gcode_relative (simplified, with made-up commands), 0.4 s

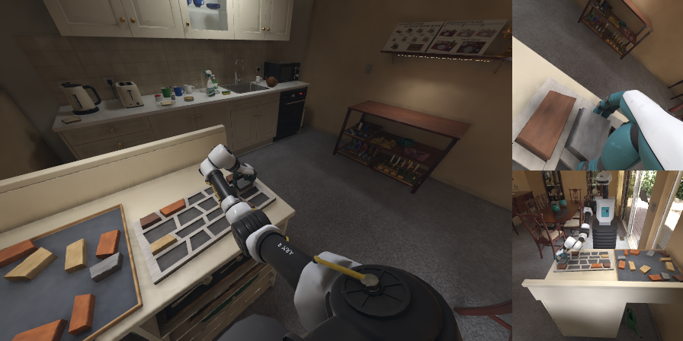R 592 -396 916, -1 1 -100, -3 -100 -1, 74, tips 15 2 124, 24 89 126, 7 92 126, -10 43 56, -22 42 51. Base. Head -38 36. Camera 80 -58 1463, 62 -50 -61, -61 -79 2

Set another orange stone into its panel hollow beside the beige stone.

G91 G1 X0.0 Y-0.2 Z8.2 A0.0 B0.0 C0.0 S77.8
M100 (thumb) 0.0 1.7 0.0
M100 (index) -1.0 0.1 0.1
M100 (middle) 0.1 -1.1 0.0
M100 (ring) 0.3 -1.2 6.2
M100 (little) -0.1 -1.9 6.2
